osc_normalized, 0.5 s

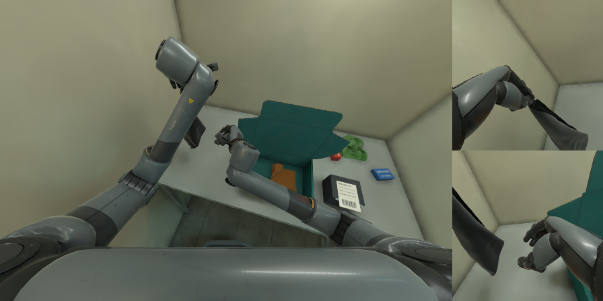R 541 24 198, 39 62 -68, 87 -49 4, 36, tips 17 21 123, 26 73 124, 6 73 125, -15 73 121. L 625 155 386, 32 12 -94, -86 -37 -34, 0, tips 15 -45 123, 24 -49 125, 6 -49 125, -13 -48 121. Base. Head 0 54. Camera 123 0 684, 58 0 -81, 0 -100 0

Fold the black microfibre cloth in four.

[0.088, 0.111, -0.034, 0.339, -0.145, -0.232, 0.25, 0.000, 0.000, 0.000, 0.000, 0.000, 0.000, 0.000, 0.000, 0.000, 0.000, 0.000, 0.000, 0.000, 0.000, 0.000, 0.000, 0.000, 0.000, 1.00, 0.000, 0.000, 0.000, 0.000, 0.000, 0.000, 0.000, 0.000, 0.000, 0.000, 0.000, 0.000, 0.000, 0.000, 0.000, 0.000, 0.000]
